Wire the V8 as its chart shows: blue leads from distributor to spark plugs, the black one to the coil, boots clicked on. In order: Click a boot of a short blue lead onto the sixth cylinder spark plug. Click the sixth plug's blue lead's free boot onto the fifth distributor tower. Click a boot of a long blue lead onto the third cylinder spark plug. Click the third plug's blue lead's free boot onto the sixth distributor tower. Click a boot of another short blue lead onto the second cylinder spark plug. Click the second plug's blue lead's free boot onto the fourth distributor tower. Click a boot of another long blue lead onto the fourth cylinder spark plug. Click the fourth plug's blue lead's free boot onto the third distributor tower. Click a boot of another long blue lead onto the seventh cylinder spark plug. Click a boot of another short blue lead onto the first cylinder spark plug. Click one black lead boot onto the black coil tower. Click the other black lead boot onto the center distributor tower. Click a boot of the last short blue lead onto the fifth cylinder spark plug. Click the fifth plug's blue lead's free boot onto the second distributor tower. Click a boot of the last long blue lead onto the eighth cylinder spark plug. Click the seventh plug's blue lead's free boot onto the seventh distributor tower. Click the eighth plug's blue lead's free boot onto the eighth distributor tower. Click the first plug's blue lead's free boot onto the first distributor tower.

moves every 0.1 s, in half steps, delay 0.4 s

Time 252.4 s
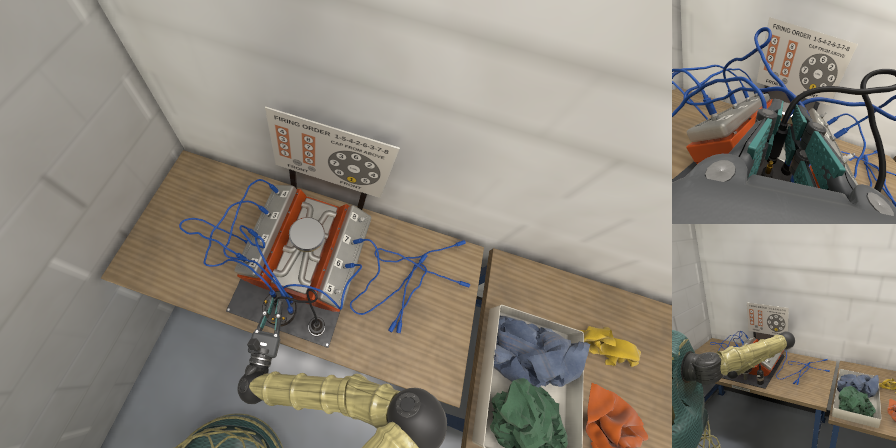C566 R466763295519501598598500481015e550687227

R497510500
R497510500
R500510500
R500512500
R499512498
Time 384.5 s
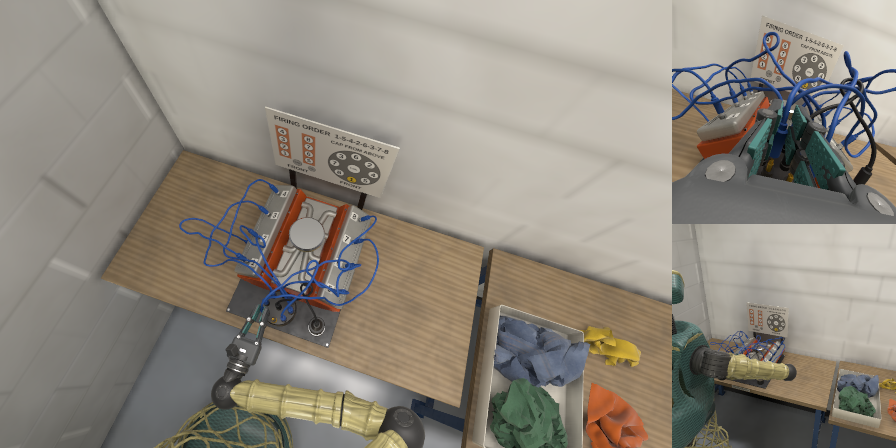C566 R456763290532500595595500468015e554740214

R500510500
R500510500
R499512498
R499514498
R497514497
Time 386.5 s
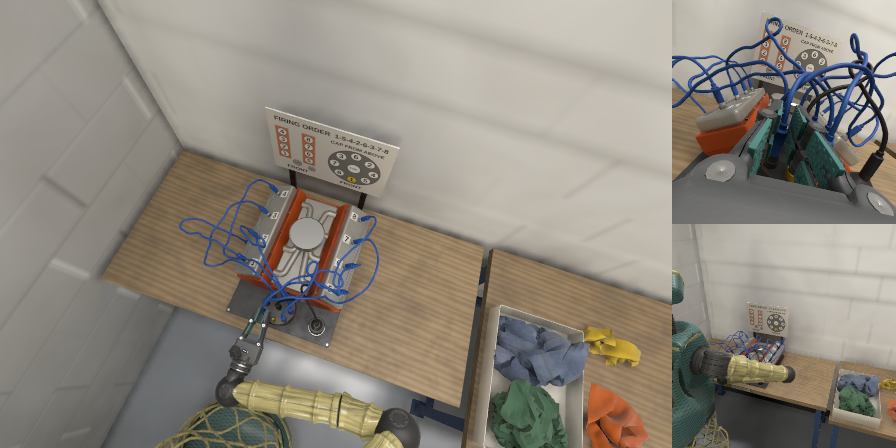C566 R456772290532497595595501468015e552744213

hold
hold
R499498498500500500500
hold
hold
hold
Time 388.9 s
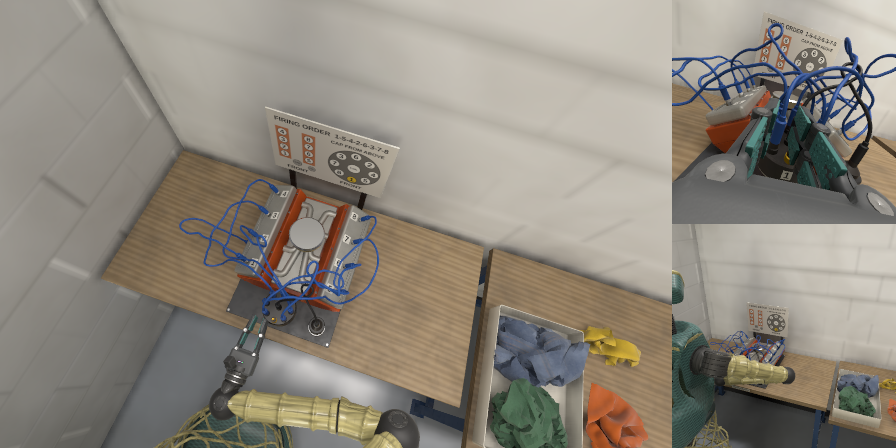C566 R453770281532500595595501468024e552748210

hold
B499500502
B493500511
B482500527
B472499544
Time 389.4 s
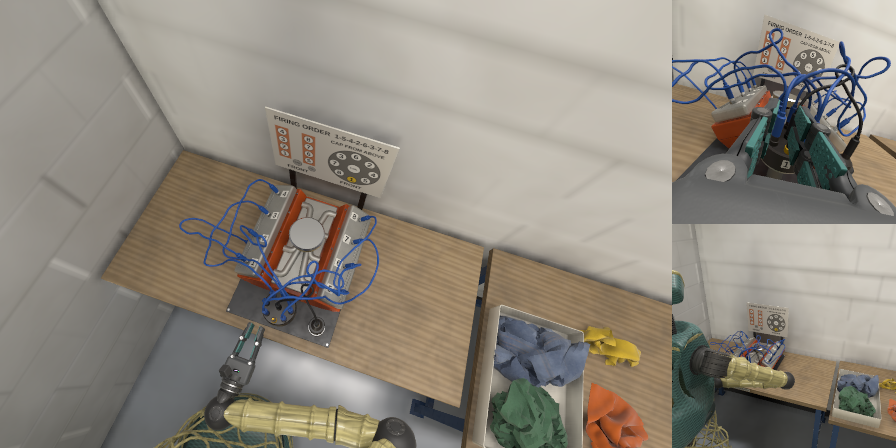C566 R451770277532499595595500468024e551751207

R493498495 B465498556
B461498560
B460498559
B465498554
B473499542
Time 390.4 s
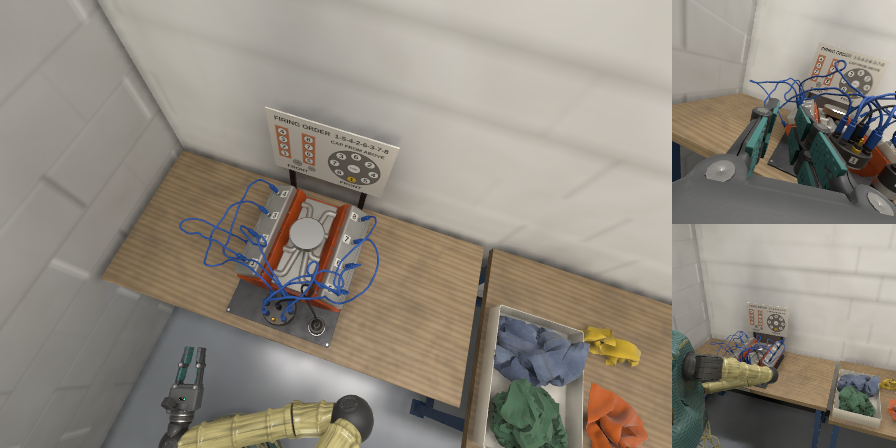C566 R406770259503499600600500497024e522751221

hold
hold
hold
R494512521497502497504
R487526538495504491500
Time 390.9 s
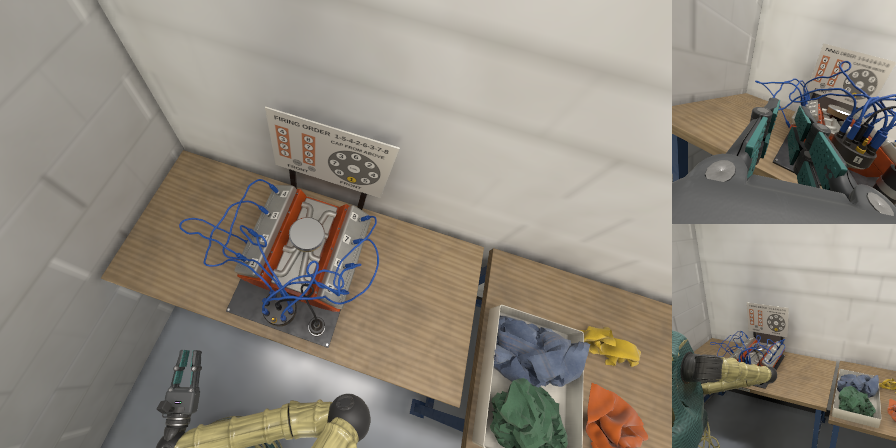C566 R406770258502499600600500498024e522751221

R484536554493508485500
R483540562491510482500
R480544570488512479500
R480548578484514474500
R481552585482516468500
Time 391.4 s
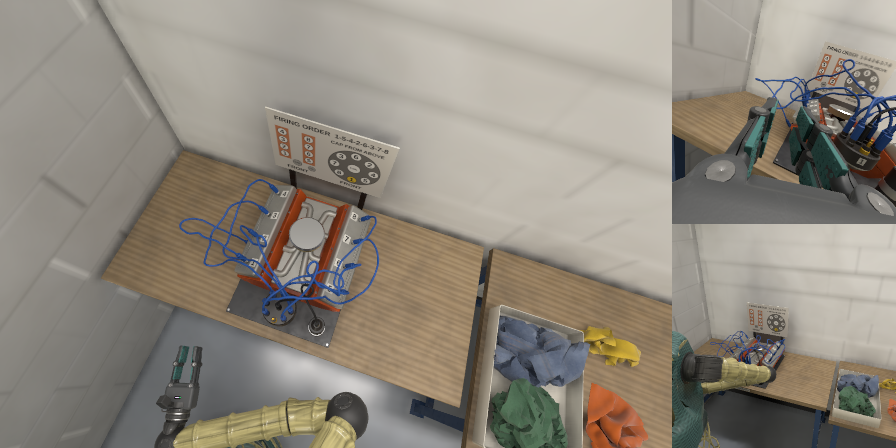C566 R404773262504501600600497496027e520751222

R482554589480518465500
R483554593478520464500e430506531
R486550594478520464500e429504529
R490550596478520464500e427498531
R495546599480518465500e426494529
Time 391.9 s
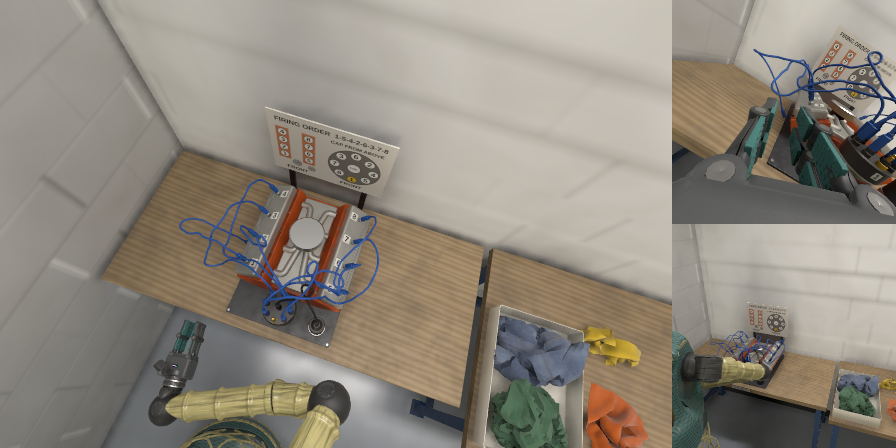C566 R400785283517510598595474486028e507752230

R499544601480516469500
R506542606483514473500
R514538610488510482500
R524532609492504491500
R533524602e482492509
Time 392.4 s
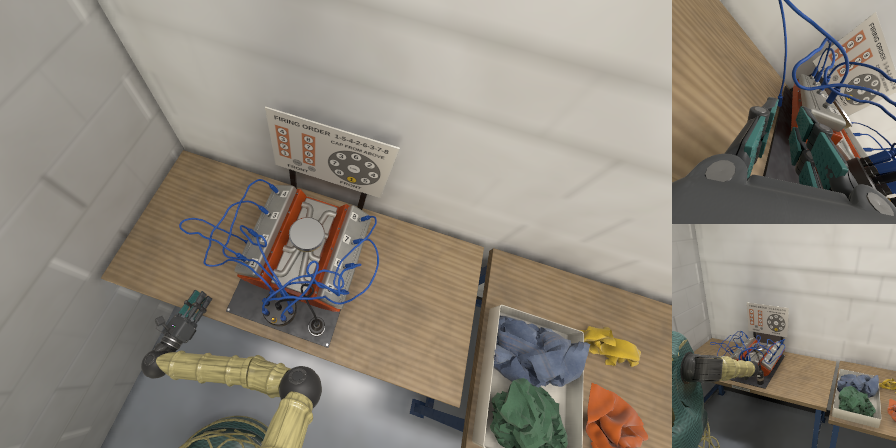C566 R397799309540518590577440477028e487752239

R541518593
R544514577
R544508567
R540508553500500500500
R536506538
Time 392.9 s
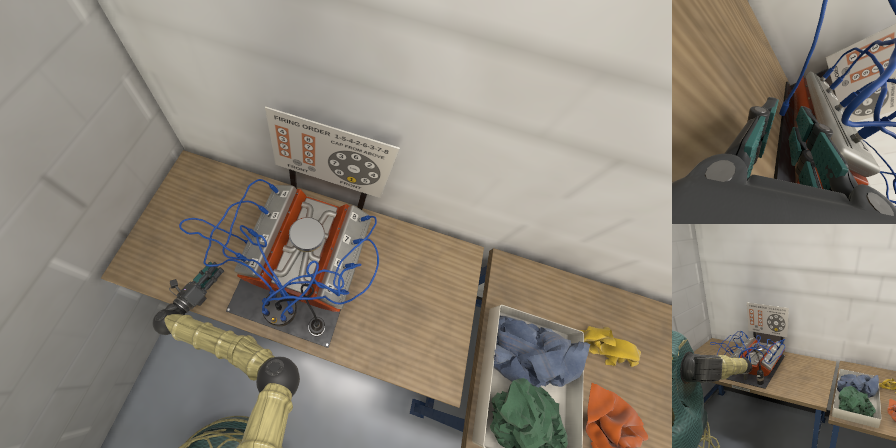C566 R403810340550519584565427477028e473749245

R521504519
R508500507
hold
hold
hold
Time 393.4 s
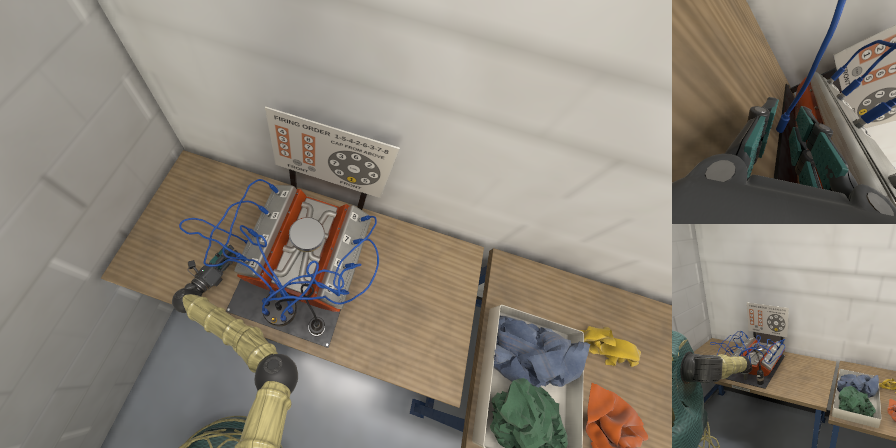C566 R414812355551519584565427477028e474746246

hold
R503500500
hold
hold
hold
R510502510
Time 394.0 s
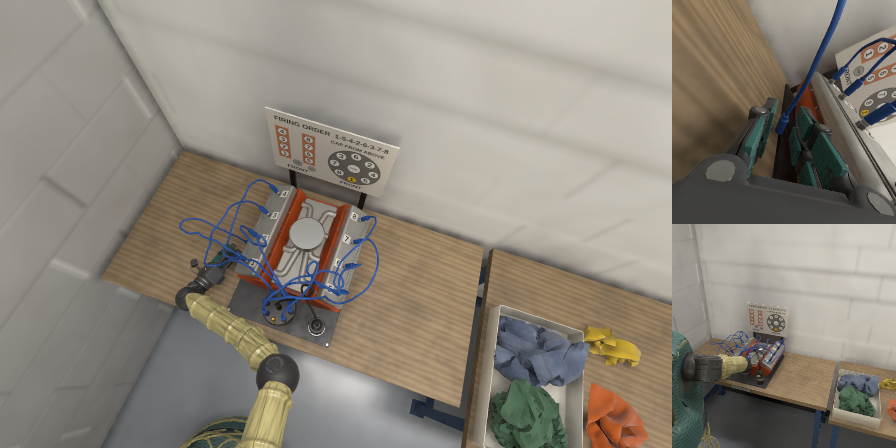C566 R414812355550519584565428477028e474746246

R524506520501498502500
R530508527
R530508530501498502500
R525506531
R520506531
R512504521
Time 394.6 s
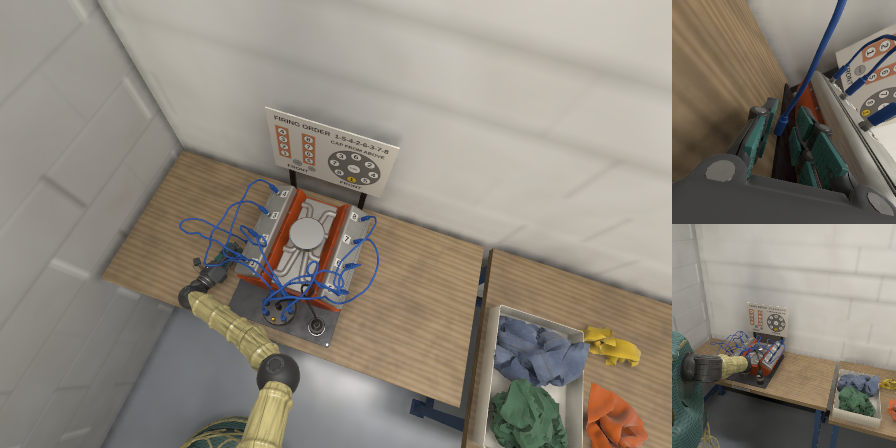C566 R418813358550519585566428477028e475746246

R507502512
R505500506
R502500506
hold
hold
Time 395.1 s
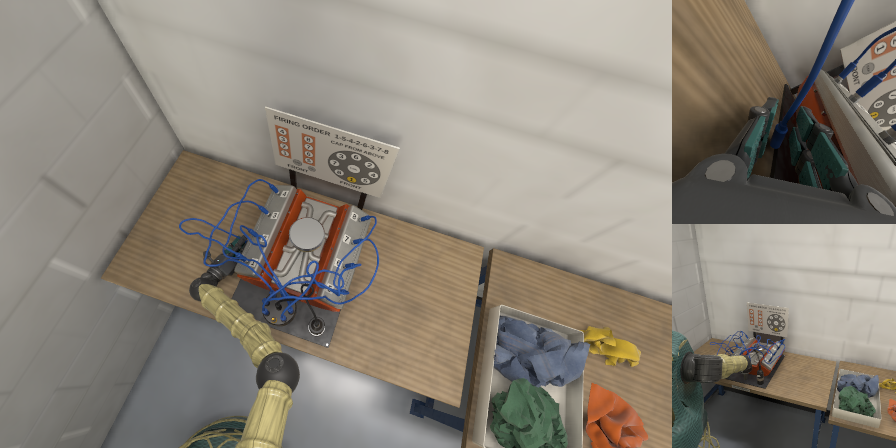C566 R423815365549518585566428477028e474745247

hold
R502498499501500502472
hold
R500500500
hold
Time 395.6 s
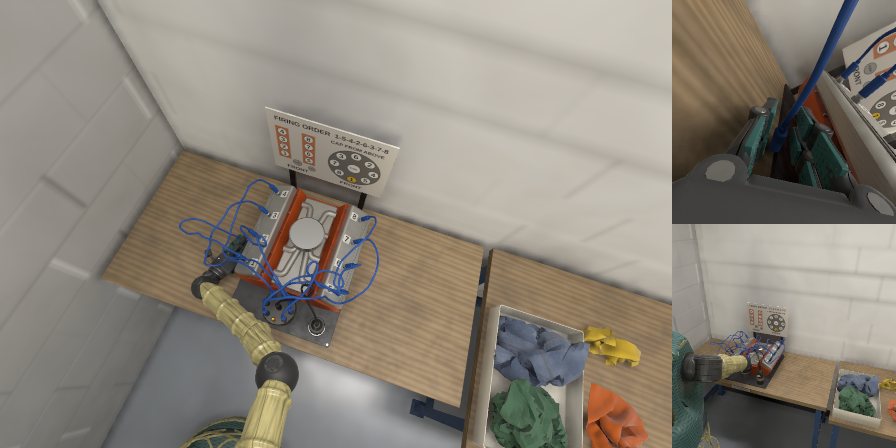C566 R424815367549518585566429477028e474745247

hold
hold
R474496493e485508497
R446492487500500503500
R426484485501502504500
R420474490501502504500
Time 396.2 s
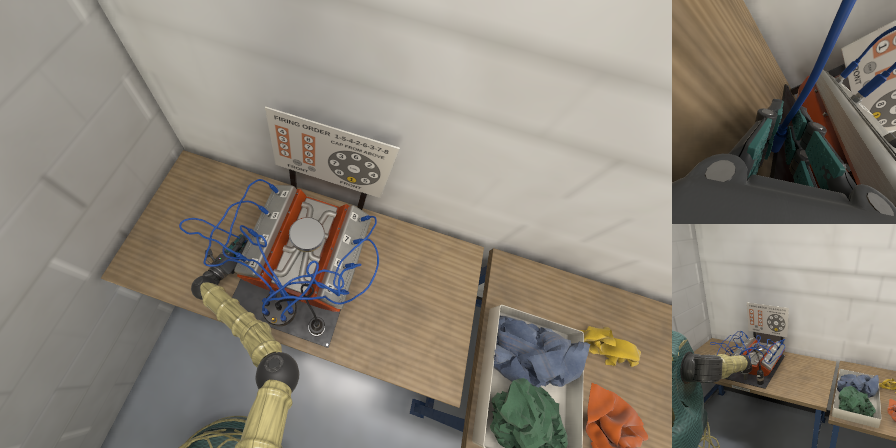C566 R424815367549518585567429477015e474745247

R414460492498502504500
R410446493
R406428491498500501500e453480515
R413416488e463476515
R428402481501496502500e492466519
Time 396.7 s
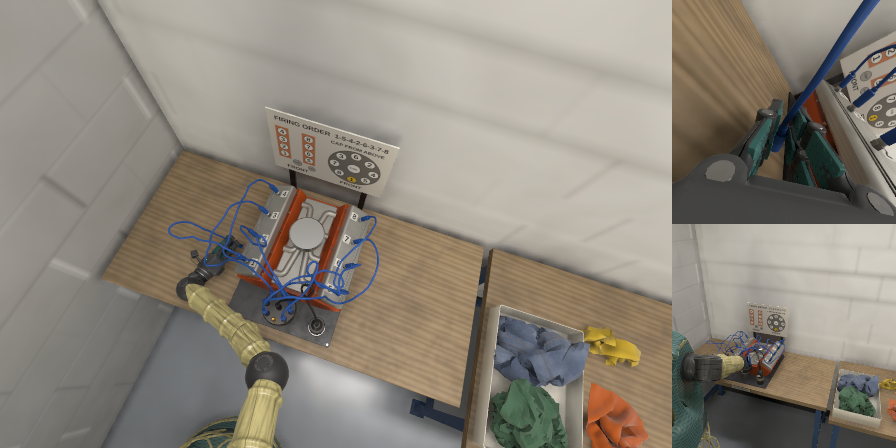C566 R410812364549519585568431477015e465746248

R443394471504492502500e518462519
R468394454507488505500
R489396442509488505500
R513406430509488505500
R530418422511488507500
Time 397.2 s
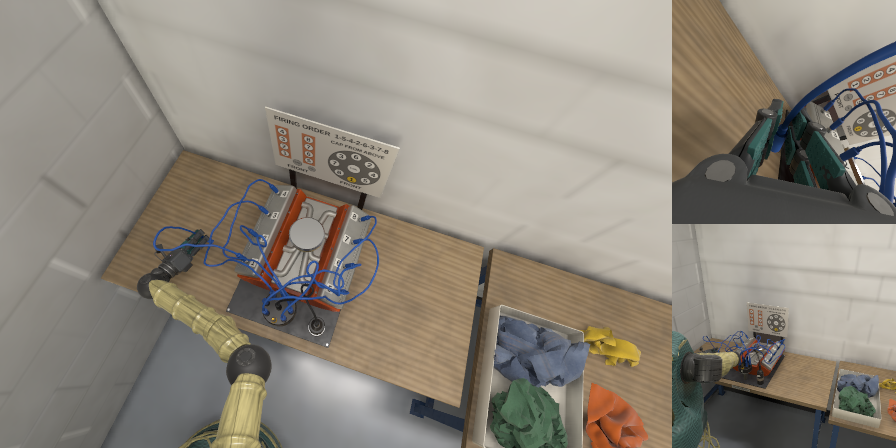C566 R387791362548521585570432478015e456739252

R546430414510490510500e605488487
R556440411510492512500
R567452408510492515500
R572462408510494515500
R579472407507498518500
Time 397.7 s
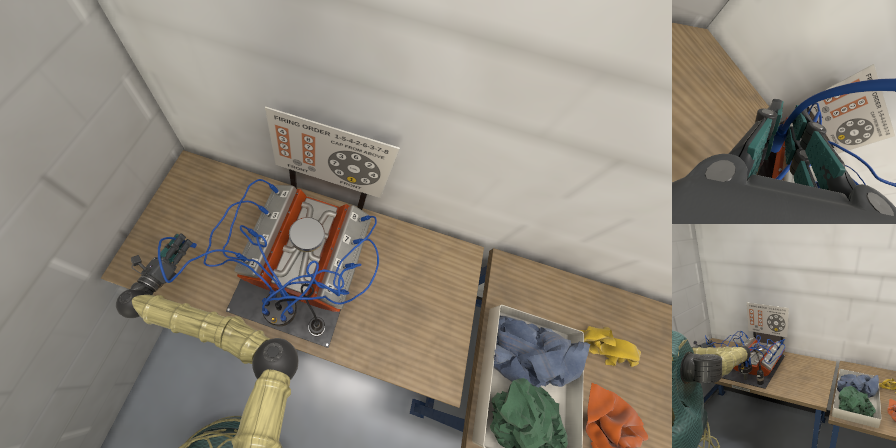C566 R385765345536518592576438482015e476730254

R584478409505500519500
R589486410505500519500e602512441
R592492413504502520500
R597500416502506524500
R600506420500508526500
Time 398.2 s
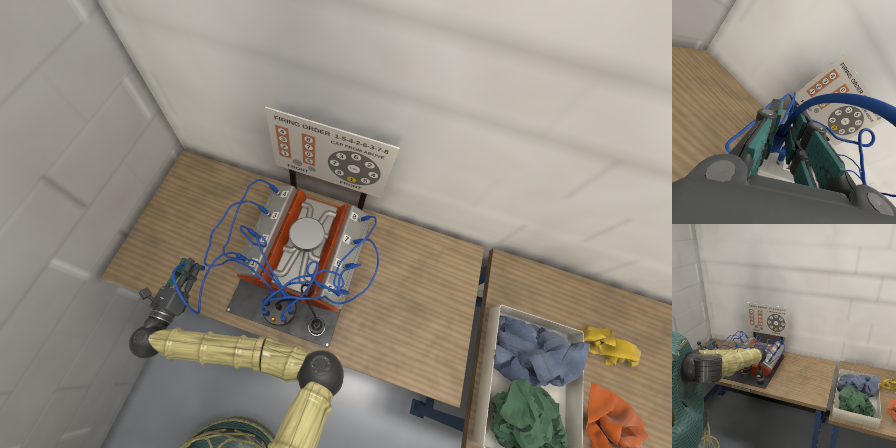C566 R402752320527515595586451484015e505728246

R603514424497508525500
R606520430494510528500e595504405
R604524444494512528500
R597528458493514526500
R586532476490514523500
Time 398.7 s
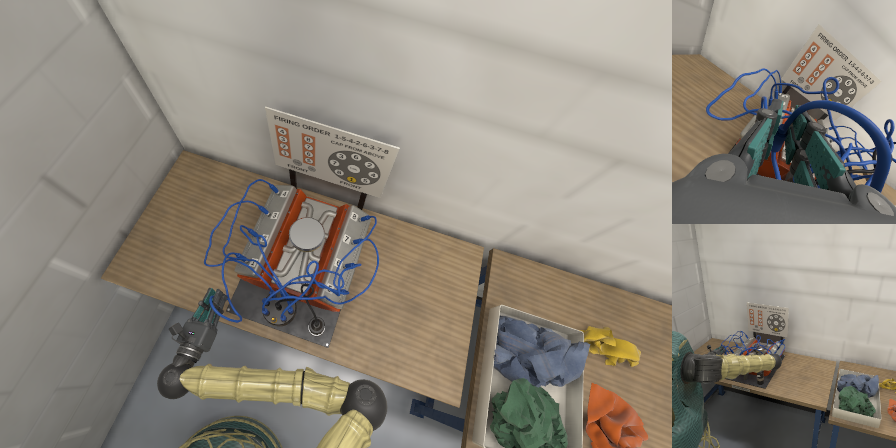C566 R427750296525519595594470481015e532730228

R576532495491512520500
R557526516494508515500
R537520527495504509500
R518510519
R505502506
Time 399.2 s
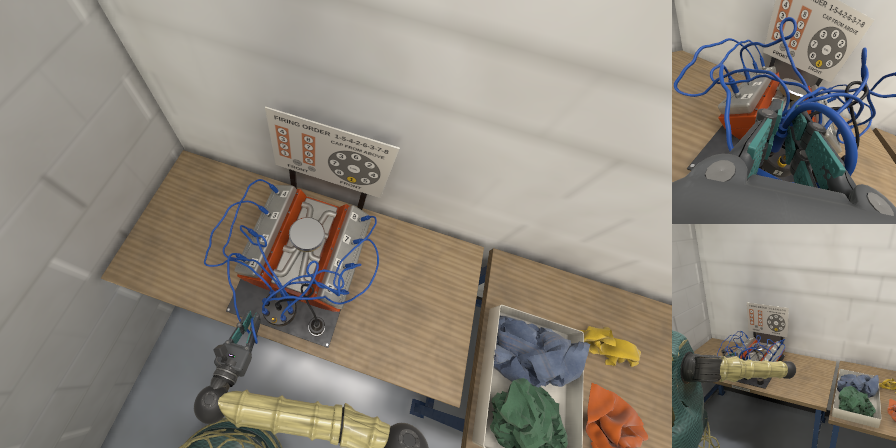C566 R455758283529532590596494471015e556727202

R499498498500500500500e499508496
hold
R500500500
hold
R500504500
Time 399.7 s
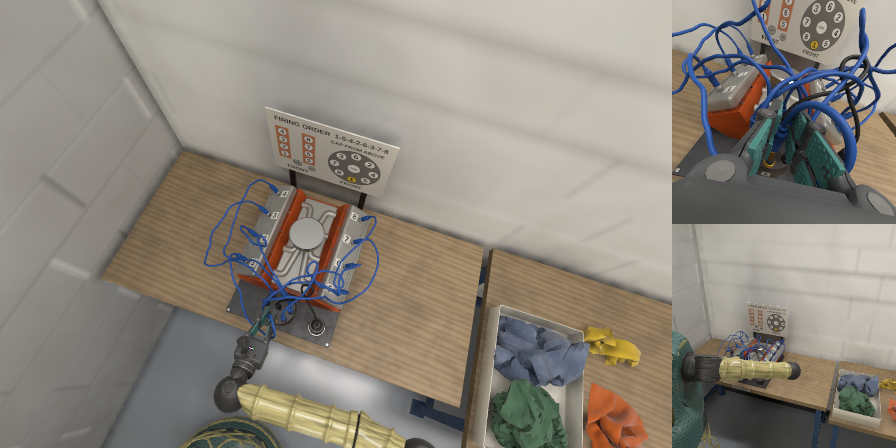C566 R462761287529537588595499469015e559725199

R500508497
R502510499
R502510499
R502512499
R502512499
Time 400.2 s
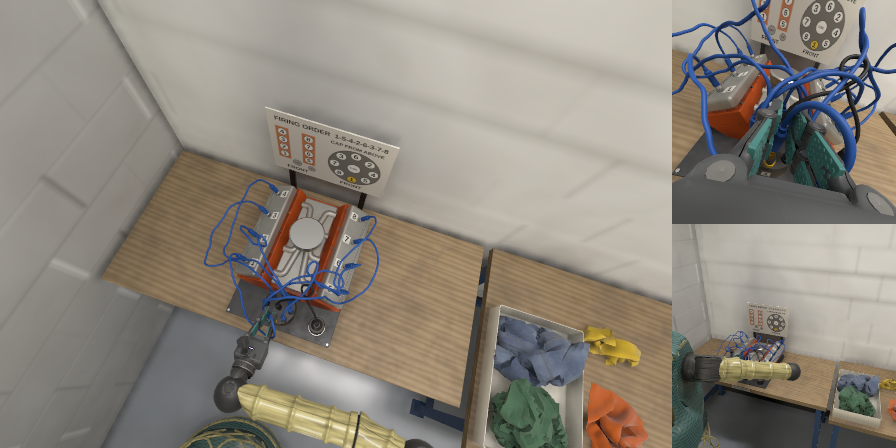C566 R463762287530537588595500468015e559726198

R500510497
R499510498
R499512498
R499512498
R499512498
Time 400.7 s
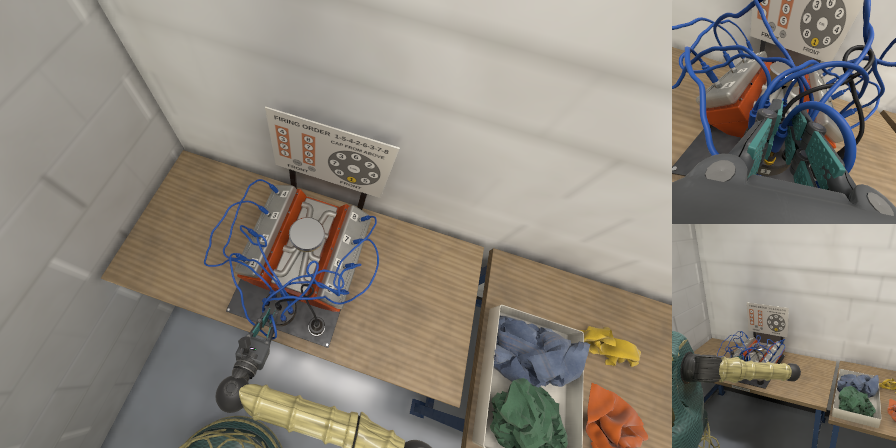C566 R463765287530536588595500468015e559727197

R499512498
R499512498
R499516498
R499520498
R500524500
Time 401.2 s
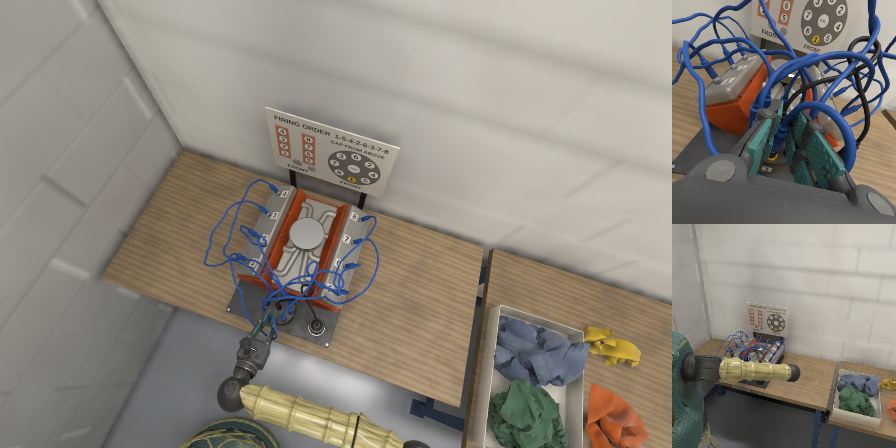C566 R463768286530536588595500468015e559728197

R500528500
R500518497
R500514497
hold
hold
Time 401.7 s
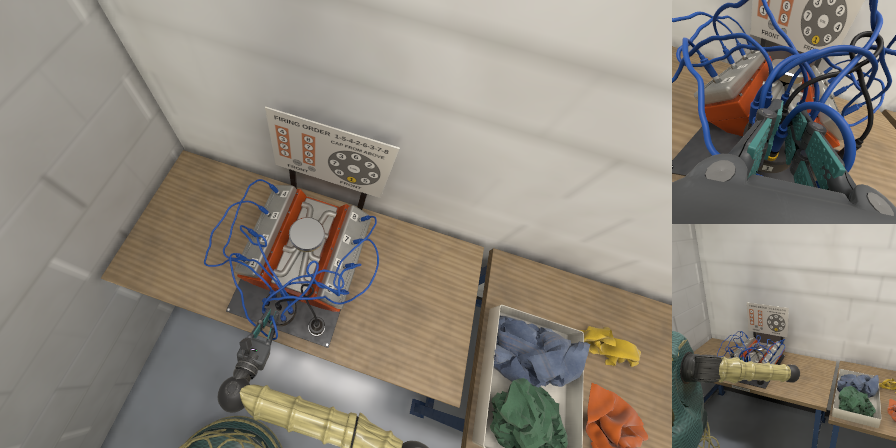C566 R463770287530535589595500468016e558729197

R500504500
R500498500
R500496500
hold
hold
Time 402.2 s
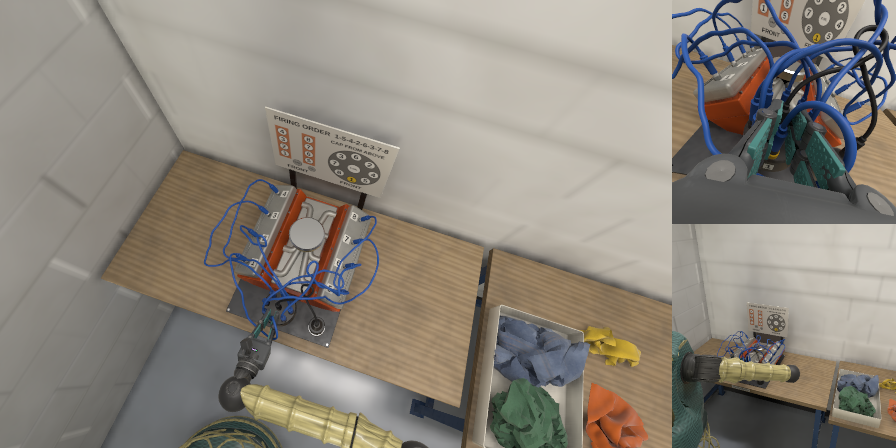C566 R463771287530535589595500468015e558729197

R500496497500500500510
hold
R499496498
hold
hold
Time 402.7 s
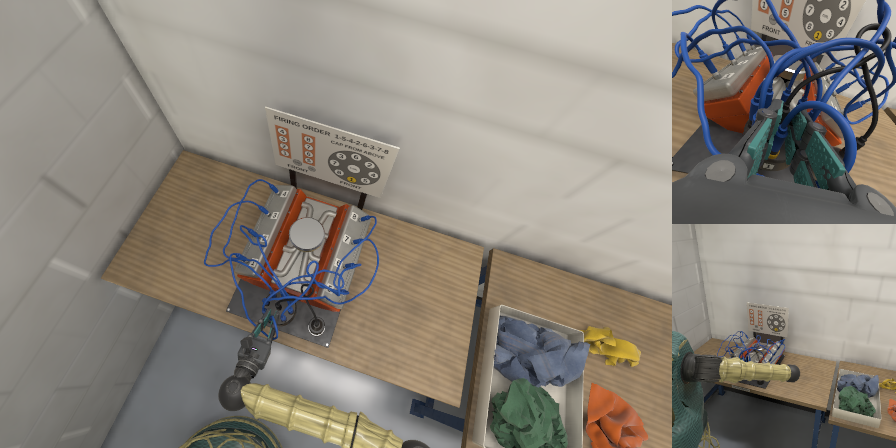C566 R463771287529537588595500468016e558729197

hold
R496494488
R488486466
R482478445498500501500
R479474432494500502500e502508490
R475468430484500505500e499502498
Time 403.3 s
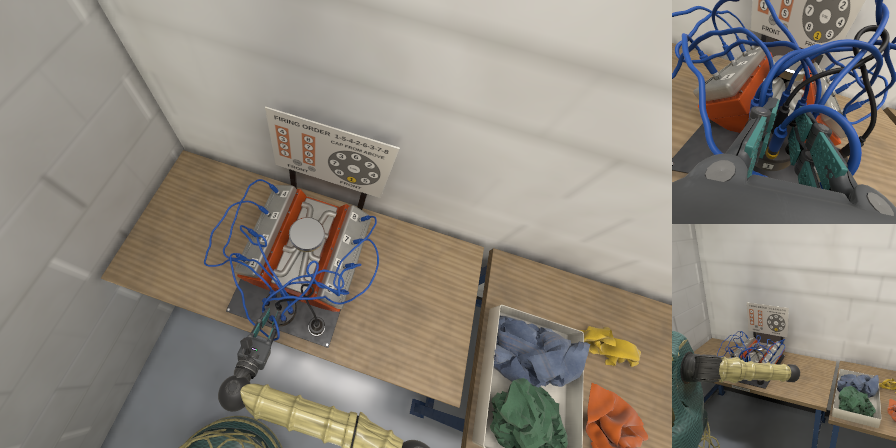C566 R463770286530537588595500468026e558729197

R466462435469502510500e493498516
R455450451460502511500
R444434468459500513500
R441426484465500510500
R442428495471500508500
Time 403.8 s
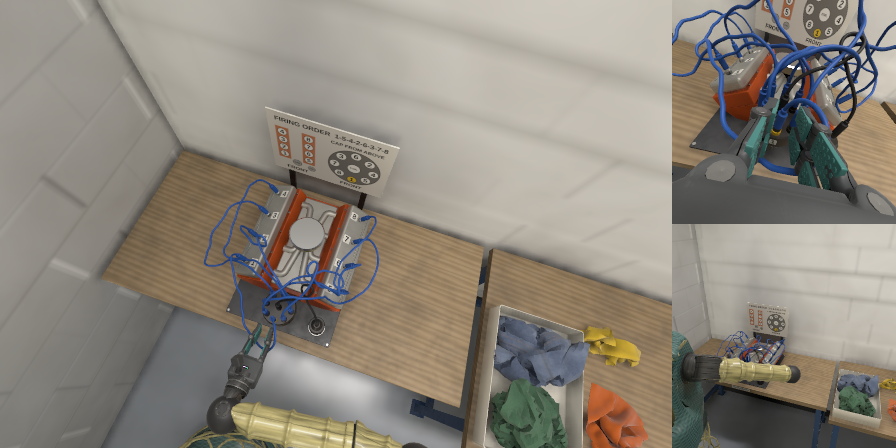C566 R457763271528545585595501469025e558729197

R450438505477502506500
R458450508483502504500e459470567
R469466507490500503500e477464547
R485484504e489478522
hold
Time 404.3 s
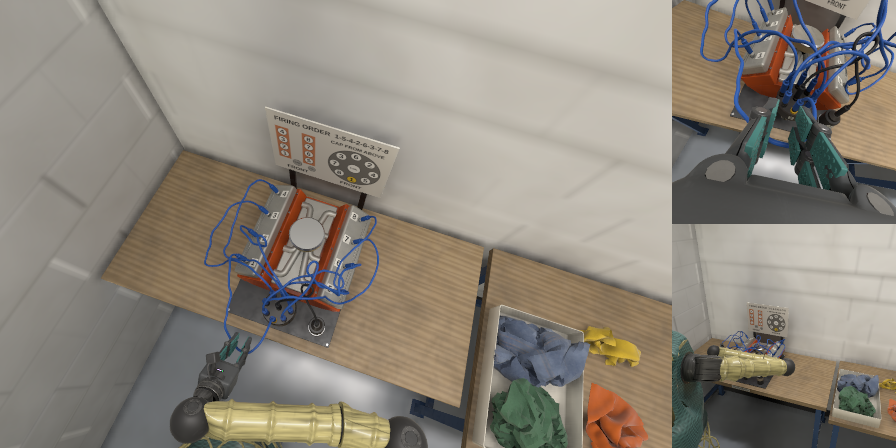C566 R444748265522571567595500469026e550726212

hold
hold
hold
hold
R498500501
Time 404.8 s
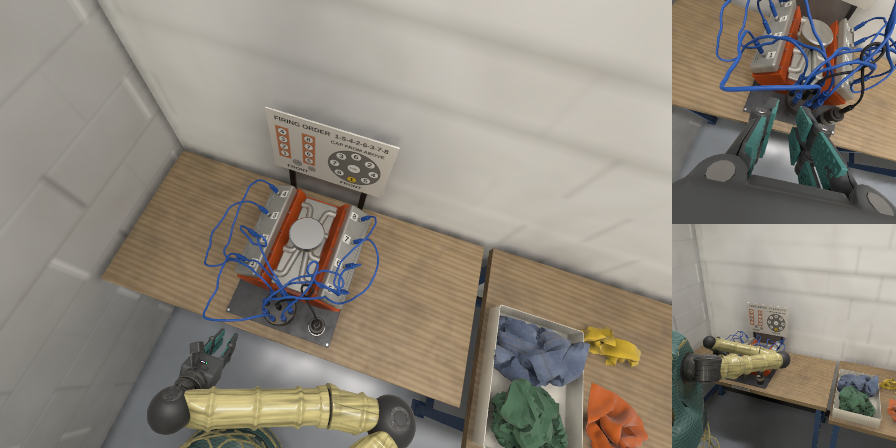C566 R438740267520577561595500468026e544720222

hold
hold
hold
hold
R486478496493494501534e499468518
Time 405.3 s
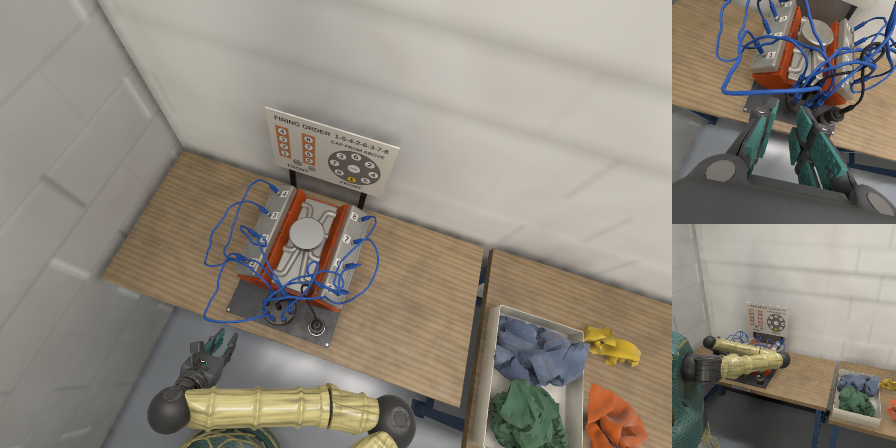C566 R438740267520577561595500469026e543720222

R474458493487486503500e497438531
R462442492484480503500e497414538
R458436490481478502500e496396539
R458432490480476504500e494388533
R460434489480476504500e497388525
R463440489483480504500e495398519
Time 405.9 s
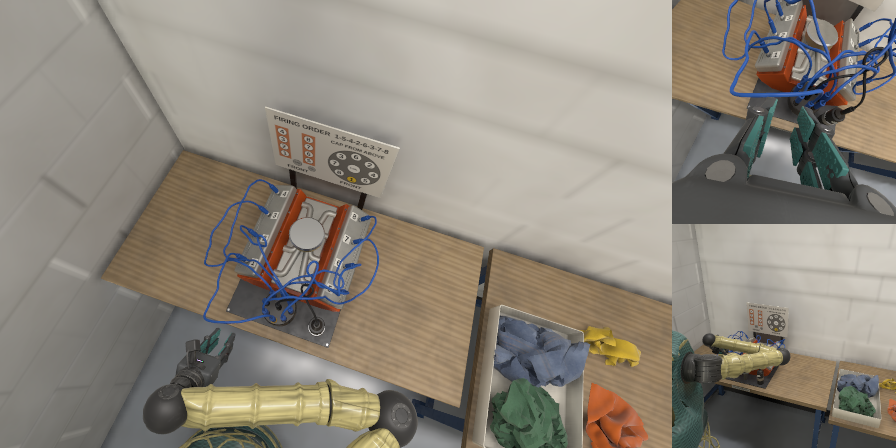C566 R434734266515580558597499475052e543709228

R470450491485484504500e492418512
R481472495490490503500e498452504
Re500484500
hold
hold
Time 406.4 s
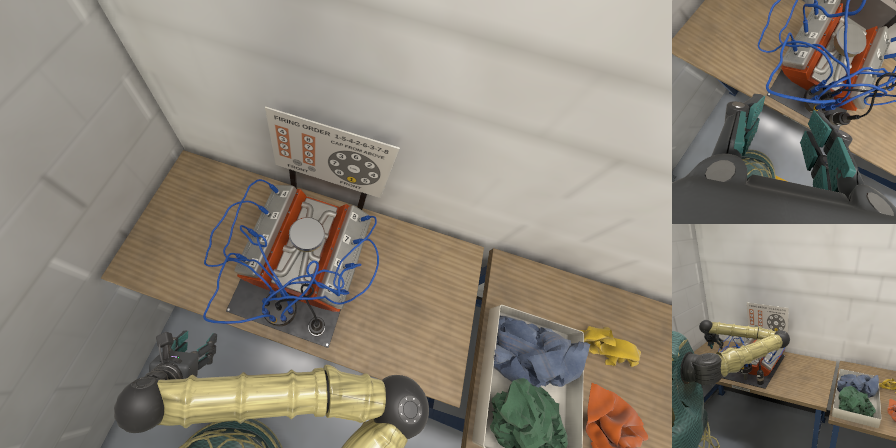C566 R424718264503589546600499494060e541682235

R500496500
hold
hold
hold
hold
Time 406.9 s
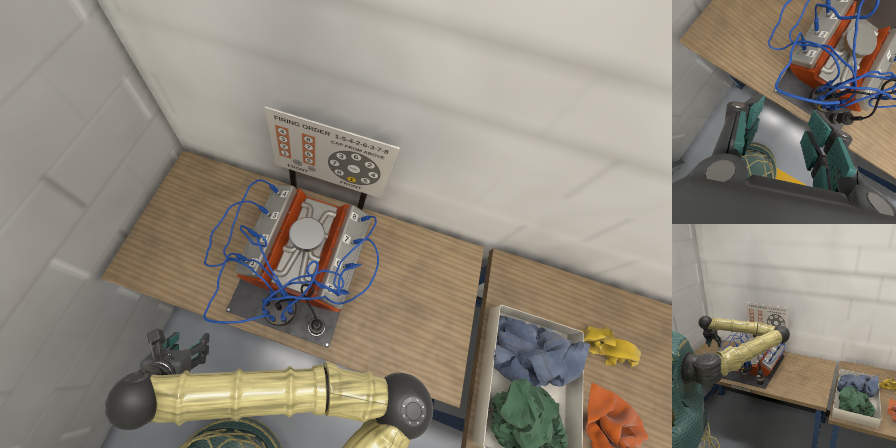C566 R423716263501590543600500497060e541680235

R499498498
hold
hold
hold
hold
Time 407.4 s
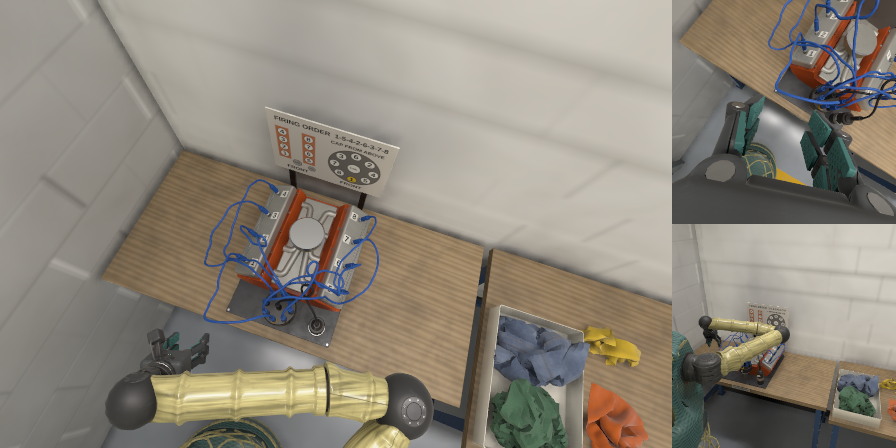C566 R423715263501590543600500497060e541680234

hold
hold
hold
hold
hold
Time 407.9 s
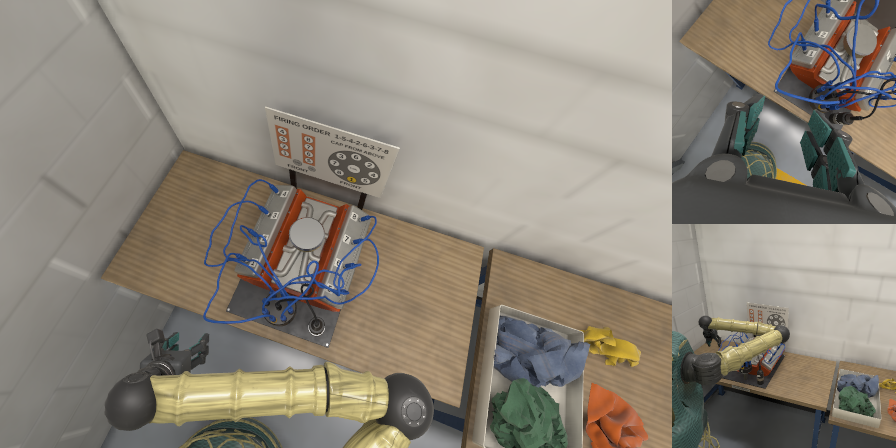C566 R423715263501590543600500497060e541680234

hold
hold
hold
hold
hold
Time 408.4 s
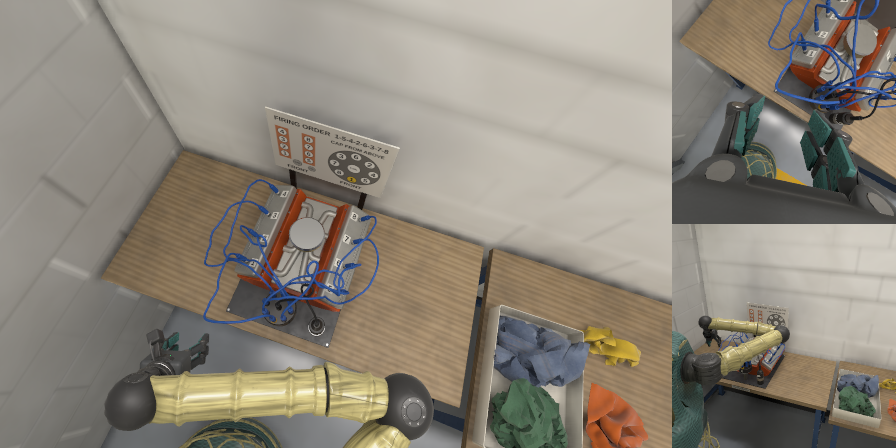C566 R423715263501590543600500497060e541680234

done
